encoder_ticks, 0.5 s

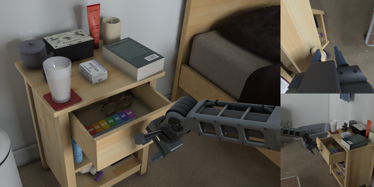R joints 10 -25 -24 89 -18 -42 106, 560 139 493, 42 3 -91, -91 -6 -42, 46. Torso joints 376. Camera 105 528 1138, 65 -47 -60, -55 -83 6
2162,1759,1779,3062,1840,1573,3259,46,376

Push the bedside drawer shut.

2187,1884,1725,2982,1872,1533,3283,47,375
